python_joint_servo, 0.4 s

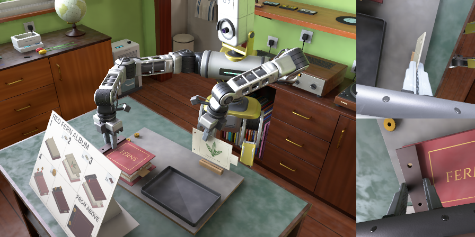R joints 95 54 -91 67 -89 95 -144, 524 -405 926, 0 0 -100, 39 92 0, 29. L joints 125 3 -126 71 -31 69 -67, 470 -38 997, -10 -24 -97, -92 39 0, 1. Torso joints 341. Base. Camera 1416 117 1718, -80 -22 -56, -27 96 1
right.servo_j([1.663, 0.942, -1.582, 1.175, -1.547, 1.651, -2.511])
right.gripper.move(0.029)
left.servo_j([2.180, 0.051, -2.194, 1.242, -0.536, 1.207, -1.162])
left.gripper.move(0.001)
torso.move(0.341)
base.move(0.000, 0.000, 0.000)

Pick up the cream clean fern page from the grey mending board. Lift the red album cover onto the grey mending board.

right.servo_j([1.660, 1.032, -1.572, 1.409, -1.538, 1.652, -2.366])
right.gripper.move(0.020)
left.servo_j([2.181, 0.051, -2.194, 1.244, -0.536, 1.207, -1.161])
left.gripper.move(0.000)
